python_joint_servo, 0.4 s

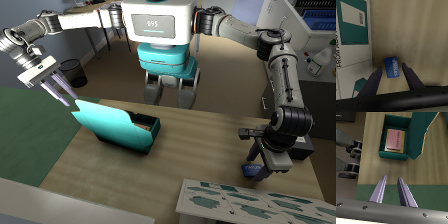R joints 98 53 -88 81 -65 86 -58, 525 -240 890, 1 43 -90, 100 -4 0, 34. L joints 95 51 -105 51 99 -84 -74, 556 497 768, 0 0 -100, -95 -30 0, 61. Torso joints 220. Base. Camera 859 323 1335, -62 -25 -74, -31 95 -6
right.servo_j([1.716, 0.919, -1.537, 1.415, -1.131, 1.500, -1.012])
right.gripper.move(0.034)
left.servo_j([1.661, 0.894, -1.833, 0.892, 1.732, -1.459, -1.285])
left.gripper.move(0.061)
torso.move(0.220)
base.move(0.000, 0.000, 0.000)

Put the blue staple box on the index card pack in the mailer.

left.servo_j([1.628, 0.891, -1.827, 0.888, 1.729, -1.430, -1.285])
left.gripper.move(0.056)
